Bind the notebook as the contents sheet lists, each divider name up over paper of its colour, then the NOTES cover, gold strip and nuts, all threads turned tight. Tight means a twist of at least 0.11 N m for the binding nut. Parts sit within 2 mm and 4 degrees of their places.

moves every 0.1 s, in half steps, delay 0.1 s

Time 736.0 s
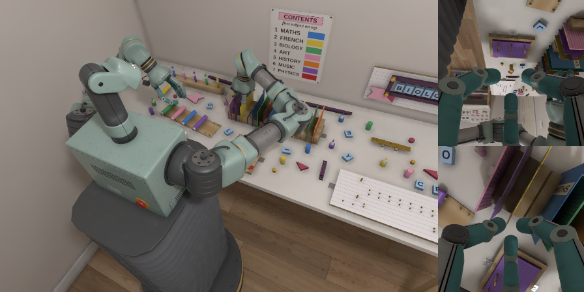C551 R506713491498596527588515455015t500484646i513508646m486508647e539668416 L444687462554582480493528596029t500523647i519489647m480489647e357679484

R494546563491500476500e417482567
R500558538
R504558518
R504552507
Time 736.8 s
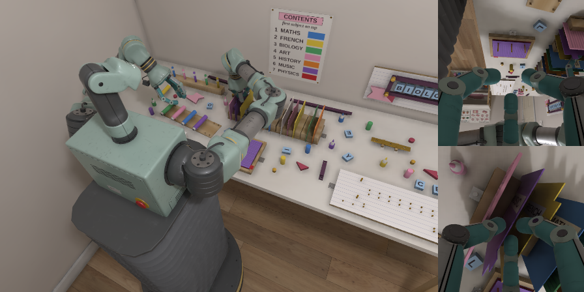C551 R506726502511597522589500454015t500484646i513508646m486508647e528670424 L444687462554582480493529596029t500523647i519489647m480489647e357679484

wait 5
R502498496
hold
R503498494
hold
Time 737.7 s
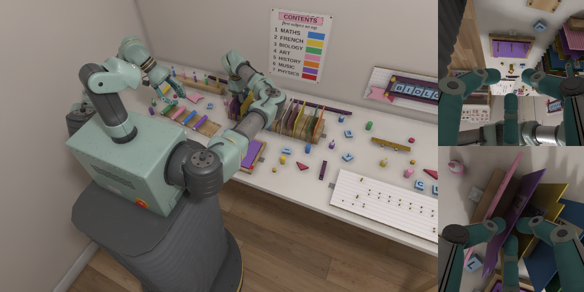C551 R506727502511597522589500454015t500484646i513508646m486508647e529670424 L444687462554582479493529596029t500523647i519489647m480489647e357679484

hold
hold
R500500497t500504500i497498500m504498500
R500502497t500505500i496497500m505497500
R500504497t500505500m505497500
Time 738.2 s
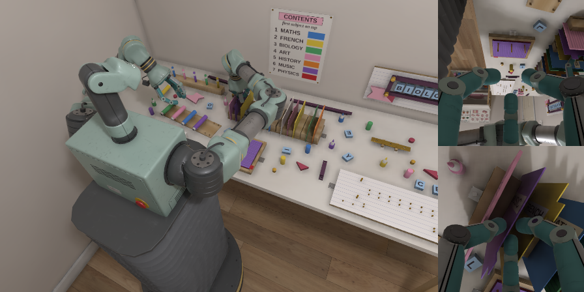C551 R506727502511597522589500454010t500487647i511507647m489506647e529670424 L444687462554582479493529596029t500523647i519489647m480489647e357679484

Rt500505500i496497500m505497500
Rt500505500i496498500m505497499
R502500496t500499500i496497500m501499499
Ri495497499
